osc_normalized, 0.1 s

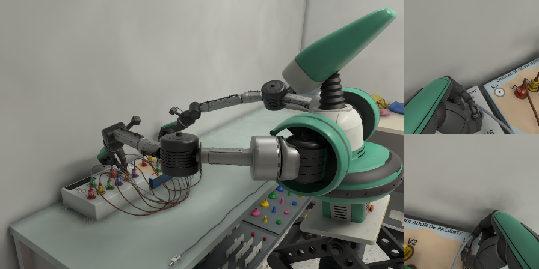R 760 -72 869, 8 37 -93, 98 -18 2, 11, tips 15 28 124, 15 65 125, 7 43 73, -10 40 65, -22 40 59. L 732 196 886, -5 -37 -93, -100 8 3, 12, tips 15 -28 124, 15 -66 125, 6 -44 76, -10 -40 66, -21 -39 60. Base. Camera -149 944 1419, 54 -77 -34, -82 -57 2

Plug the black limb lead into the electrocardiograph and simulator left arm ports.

[-0.002, -0.008, 0.039, 0.000, 0.000, 0.000, 0.76, 0.000, 0.000, 0.000, 0.000, 0.000, 0.000, 0.000, 0.000, 0.000, 0.000, 0.000, 0.000, 0.000, 0.000, 0.000, -0.002, 0.009, 0.038, 0.000, 0.000, 0.000, 0.76, 0.000, 0.000, 0.000, 0.000, 0.000, 0.000, 0.002, 0.000, -0.008, 0.000, 0.000, 0.000, 0.000, 0.000, 0.000, 0.000, 0.000, 0.000]
